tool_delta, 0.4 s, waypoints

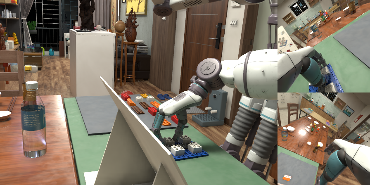R -94 -116 1280, 0 100 0, -98 0 -18, 119, tips 21 -14 152, 30 130 154, 6 130 155. L 118 365 834, -4 100 -1, 94 4 33, 29, tips 22 -34 153, 34 -84 154, 8 -83 154. Camera 398, 1 25 97, 100 -5 0

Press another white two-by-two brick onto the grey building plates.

R500500500 L506501471500500502505t500502500i500497500m500497500
